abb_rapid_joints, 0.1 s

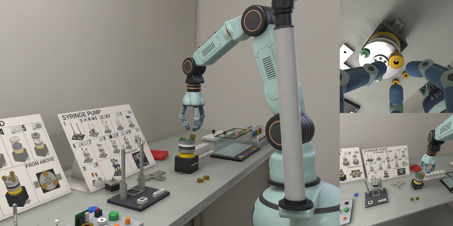R joints 17 6 110 2 58 152, 394 -120 1088, -1 0 -100, -99 -17 1, 28, tips 0 -22 146, 19 11 146, -19 11 146. Torso joints 290. Base. Camera -259 1156 1340, 51 -85 -13, -86 -52 1
MoveAbsJ [17.1,6.3,109.5,2.2,57.9,152.3], vmax, fine, tool0;
g_MoveTo 27.7;
Set_thumb [0.0,-22.3,146.3];
Set_index [18.7,11.0,146.2];
Set_middle [-18.8,10.7,146.5];
Set_torso [289.8];
Set_base [0.0,0.0,0.0];

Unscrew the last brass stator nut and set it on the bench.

MoveAbsJ [17.3,7.5,110.6,2.2,55.0,164.5], vmax, fine, tool0;
g_MoveTo 30.1;
Set_thumb [0.0,-23.3,146.3];
Set_index [19.7,12.0,146.2];
Set_middle [-19.8,11.7,146.5];
Set_base [-0.2,0.1,0.0];
